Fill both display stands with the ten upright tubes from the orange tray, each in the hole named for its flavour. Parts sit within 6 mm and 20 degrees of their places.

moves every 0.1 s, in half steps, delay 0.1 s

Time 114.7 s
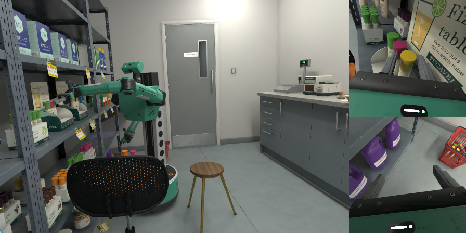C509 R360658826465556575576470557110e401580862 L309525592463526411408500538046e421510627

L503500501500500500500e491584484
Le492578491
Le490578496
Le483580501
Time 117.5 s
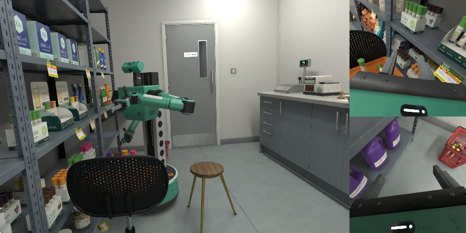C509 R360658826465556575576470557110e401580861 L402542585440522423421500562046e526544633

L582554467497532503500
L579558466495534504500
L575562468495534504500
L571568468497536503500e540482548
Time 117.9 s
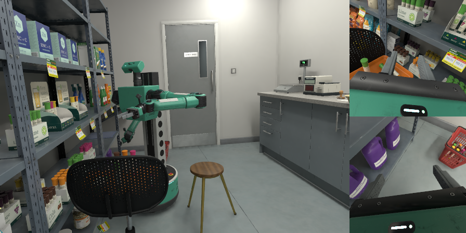C509 R360658826465556575576470557110e401580861 L419554578423519439437500578046e544537651

L566572467497534503500
L564574466498532505500
L558580469497530503500
L550586470499526503500
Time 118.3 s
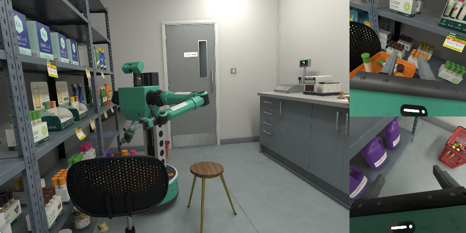C509 R360658826465556575576470557110e401581862 L433570571411516458457500590046e547536654

L538584473499520503500
L526578478499514503500
L515560485498508501500
L507538491500504500500
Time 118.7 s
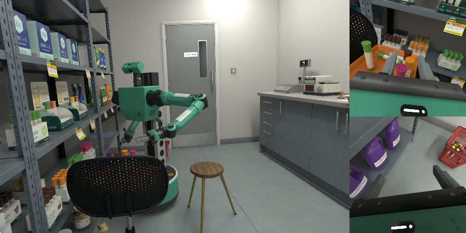C509 R360658826465556575576470557110e401581862 L439586565406514468468500595046e543542650

L503520497
hold
hold
hold
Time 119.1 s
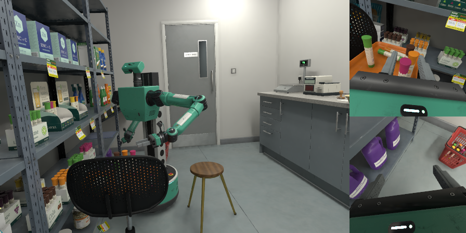C509 R360658826465556575576470557110e401581862 L440589565406514469468500595046e542543649

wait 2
L496496502
hold
L496496502
hold
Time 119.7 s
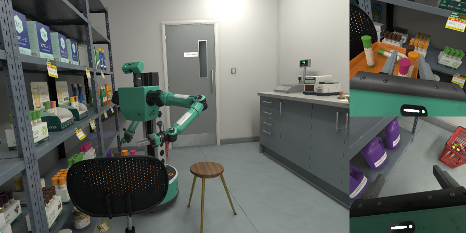C509 R360658826465556575576470557110e401581862 L439589565406514469468500595046e542543649

hold
L496504500
L490510498
L481522495
L475530493
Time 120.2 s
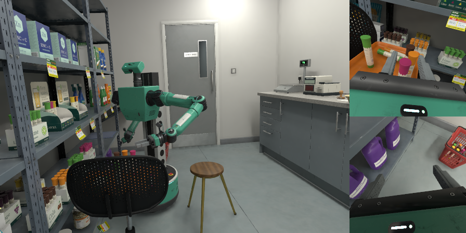C509 R360658826465556575576470557110e401581862 L438591564406514469468500595046e541545647

L473536492
L475534493
L481528495
L486520497
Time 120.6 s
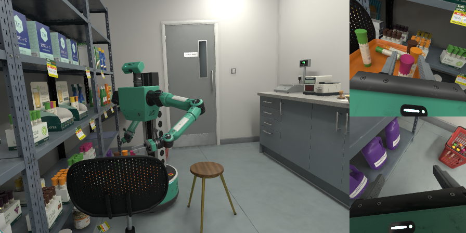C509 R360658826465556575576470557110e401581862 L433599562406514469468500595046e537550644

L491512499
L493506499
L497502499497500499500
hold
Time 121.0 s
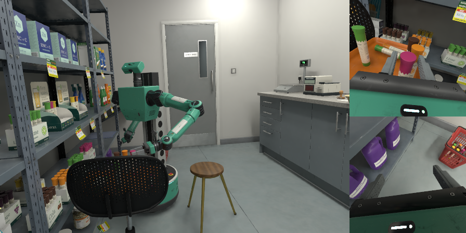C509 R360658826465556575576470557110e401581862 L431601562406514469468500595046e535552643

hold
L499496503500500500482
hold
hold
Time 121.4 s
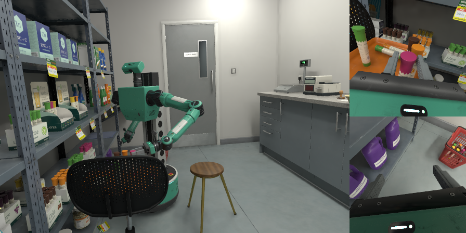C509 R360658826465556575576470557110e401581862 L431601562406514469468501595034e535552643

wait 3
L499488503
L499474503
L499454503
L501438502
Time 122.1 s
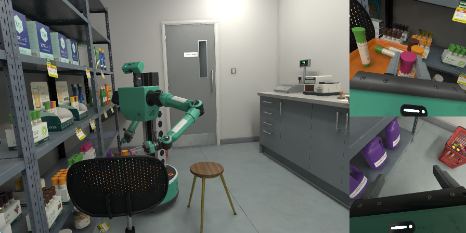C509 R360658826465556575576470557110e401581862 L431598562406514469468501595033e537550643

L499424503500504500500
L499416503500506500500
L498402501501508502500
L499392503501508502500
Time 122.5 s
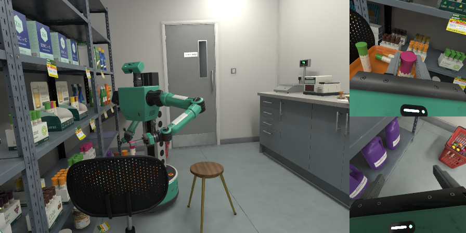C509 R360658826465556575576470557110e401581862 L431580562405514472472500596033e539544645

L496390506500508500500
L489394515500506500500
L478398529500506500500
L464406548500506500500
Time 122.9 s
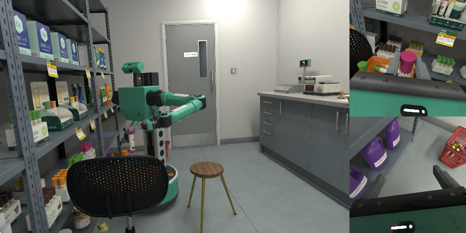C509 R360658826465556575576470557110e401581862 L430561564404514476476500597033e541540647

L452416562500508500500
L446428571500508500500
L442438577500510500500
L439444581500510500500
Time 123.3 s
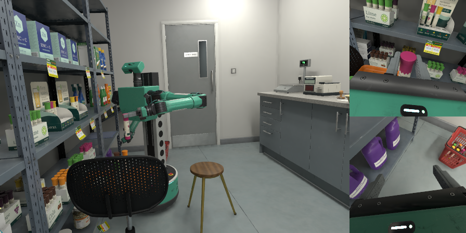C509 R360658826465556575576470557110e401581862 L418543579403514482482500598033e542538648

L435448582500514500500
L434452585500516500500
Re500500500 L434458585500518500500e479494476
L433460587500520500500
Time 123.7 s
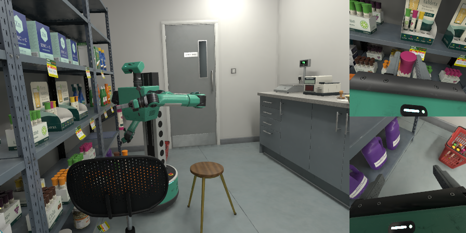C509 R360658826465556575576470557110e401581862 L407534594401514491491500600033e539537644

L433462587500524500500
L432468590500526500500
L431470588499528503500
L432470590500530500500
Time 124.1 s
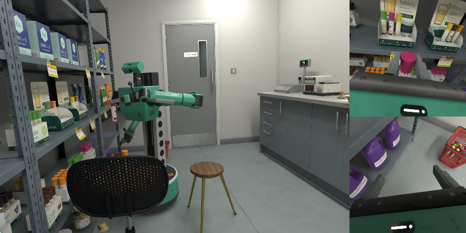C509 R360658826465556575576470557110e401581862 L393527612401514508508500600033e531537636

L432472590500532500500
Re500500500 L430474591500532500500e431496451
L430476591500532500500e425494452
L430476591500530500500e421494453
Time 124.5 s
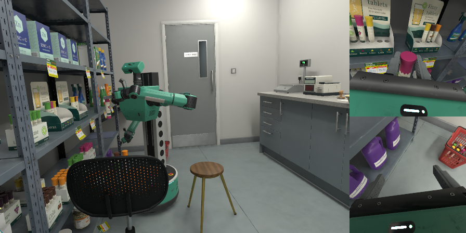C509 R360658826465556575576470557110e401581862 L378522630406514530530500595033e516537626

L430478591500530500500e413494454
L430482591500530500500
L430482591498528501500
L430484591499524503500
